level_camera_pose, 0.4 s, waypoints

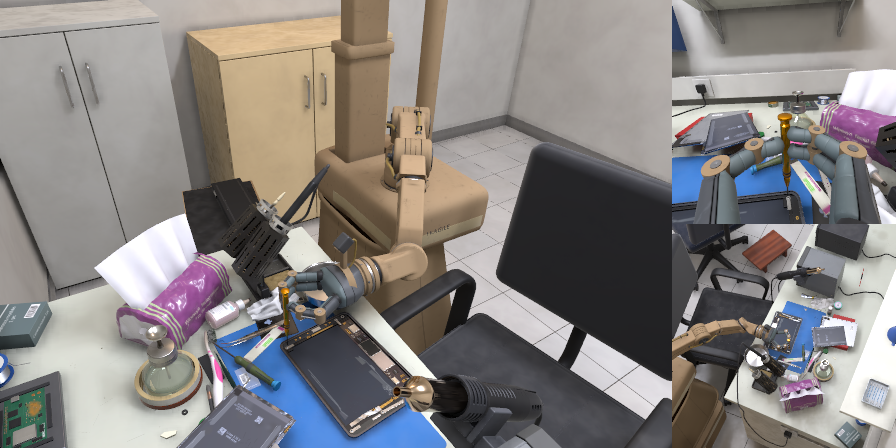R -76 488 517, -86 -2 -50, -50 0 86, 2, tips 0 -7 107, 10 9 110, -10 9 110. Camera 1337, 0 55 83, 100 0 0
R481622379414498450450500586002t500500500i500500500m500500500

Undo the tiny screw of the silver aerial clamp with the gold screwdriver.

R481622379410499456456500590000t500515483i500488494m500488494
